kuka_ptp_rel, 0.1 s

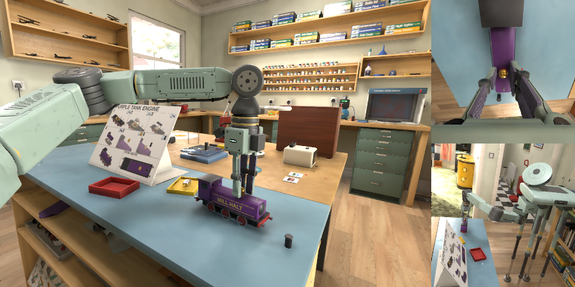R joints -44 110 82 103 69 93 -145, 696 -90 87, 0 0 -100, 99 -10 0, 25. Torso joints 539. Base. Camera 258 -315 294, 80 56 -20, 57 -82 2

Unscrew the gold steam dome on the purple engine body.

PTP_REL {A1 0.15, A2 -0.13, A3 -0.07, A4 -0.21, A5 0.05, A6 0.36, A7 1.68}
GRIP(31.3)
